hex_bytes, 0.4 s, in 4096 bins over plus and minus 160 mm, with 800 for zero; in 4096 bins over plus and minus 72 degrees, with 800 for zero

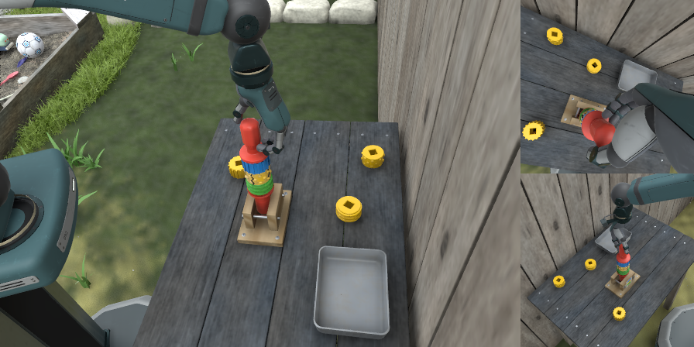R -75 491 579, -50 80 34, 66 60 -45, 49, tips 15 14 124, 21 79 125, 4 79 125. Camera 1533, -9 72 69, 99 12 0

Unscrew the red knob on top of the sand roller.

7D67FD7FE800B63C7E7C3800800800800800800800800800
